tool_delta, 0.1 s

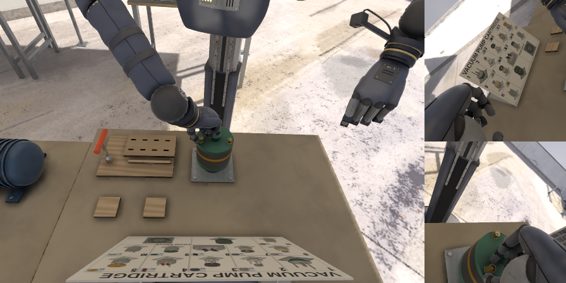R -2 489 449, 2 100 2, 68 -3 74, 8, tips 15 31 124, 15 63 126, 6 43 74, -10 40 66, -22 39 60. L 325 340 382, -1 100 -1, 62 1 78, 15, tips 17 -26 106, 17 -68 108, 7 -44 74, -10 -40 66, -21 -39 59. Base. Camera 1490, 5 75 66, 100 -6 0

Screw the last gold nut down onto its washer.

R500500501500500502493t500504501i501494500m500500500r500500499l500500500 L500499500500500500501t500501501i500500500m500500500r500501500l500500500 B500500500
